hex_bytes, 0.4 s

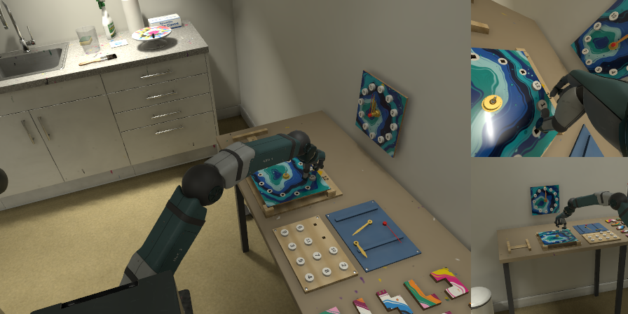R 201 828 943, 0 100 0, 72 0 69, 20, tips 17 22 107, 17 70 108, 6 44 65. Base. Camera 872, -5 61 79, 100 9 0

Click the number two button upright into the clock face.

7C067B6FD8027FC80CCA97FE8197FD8027F08018007FE83F800800800
